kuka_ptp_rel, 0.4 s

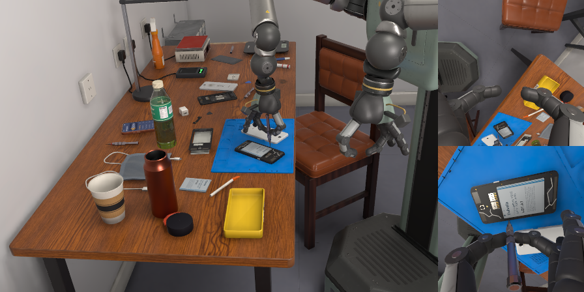R joints 114 30 -126 114 -62 12 -120, 461 -164 60, -5 -2 -100, 34 -94 0, 5, tips 0 -13 129, 23 81 144, 0 10 131, -23 81 144. L joints 137 55 -123 125 -77 14 -25, 473 287 217, 18 1 -98, 98 -2 18, 26, tips 0 23 129, 23 -102 129, 0 -21 131, -23 -102 129. Torso joints 630. Base. Camera 1066 995 770, -30 -81 -49, -92 39 -8

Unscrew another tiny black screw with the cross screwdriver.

R: PTP_REL {A1 3.04, A2 -3.50, A3 -4.14, A4 0.51, A5 3.37, A6 0.07, A7 -35.86}
R: GRIP(0.0)
L: PTP_REL {A1 0.02, A2 -0.08, A3 0.03, A4 -0.05, A5 -0.02, A6 0.07, A7 0.02}
L: GRIP(26.5)
